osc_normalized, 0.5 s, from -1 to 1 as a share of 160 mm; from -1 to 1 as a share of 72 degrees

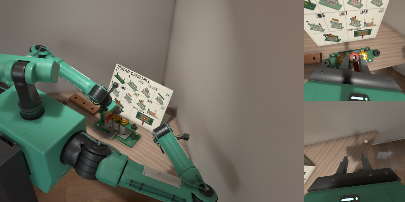R 488 -402 172, 29 -30 -91, -72 -69 0, 41. L 553 3 188, 50 -17 -85, -34 -94 0, 29. Base. Camera -395 -699 1443, 63 33 -71, 54 -84 8

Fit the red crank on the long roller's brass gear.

[0.000, 0.000, 0.000, 0.000, 0.000, 0.000, 0.25, 0.000, 0.001, -0.072, -0.004, 0.001, 0.000, 1.00, 0.000, 0.000, 0.000]
